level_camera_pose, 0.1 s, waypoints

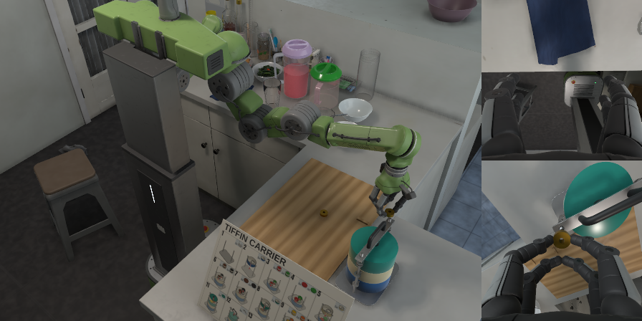R 390 1029 937, 0 100 0, -92 0 -38, 22, tips 18 -18 146, 18 20 146, -18 7 142, -18 -7 142. L -161 1102 1852, 0 100 0, 75 0 -66, 126, tips 18 74 147, 18 -74 147, -18 -74 147, -18 74 147. Base. Camera 1253, -3 66 75, 100 5 0
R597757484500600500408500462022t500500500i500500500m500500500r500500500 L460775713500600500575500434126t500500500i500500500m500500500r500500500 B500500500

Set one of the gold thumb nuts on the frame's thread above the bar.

R598758482500600500408500462008t500510497i500485495m500498499r500502499
